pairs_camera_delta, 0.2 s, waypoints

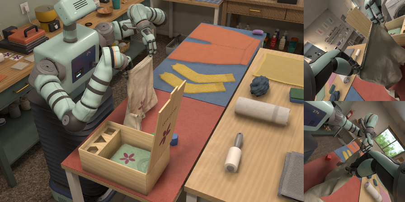R -102 -112 1359, 11 66 75, 35 -73 59, 0, tips 12 34 105, 18 39 105, 3 39 106. L -5 -216 1503, 13 89 44, -53 -31 79, 0, tips 12 -33 105, 18 -44 106, 3 -41 104. Base. Camera 1004, -3 -81 -58

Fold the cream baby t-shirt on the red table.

R: position x=+7 y=+9 z=+5 rotation rx=-0.4 ry=-0.6 rz=-0.1 grip=+1 thumb thumb_x=+6 thumb_y=+36 thumb_z=-22 index index_x=-5 index_y=-23 index_z=-15 middle middle_x=+2 middle_y=-13 middle_z=-8 | L: position x=+6 y=+10 z=+8 rotation rx=+0.5 ry=-0.8 rz=-0.4 thumb thumb_x=+5 thumb_y=-38 thumb_z=-23 index index_x=-4 index_y=+25 index_z=-15 middle middle_x=+1 middle_y=+11 middle_z=-7 | base forward=+0 left=+0 turn_left=+0.0
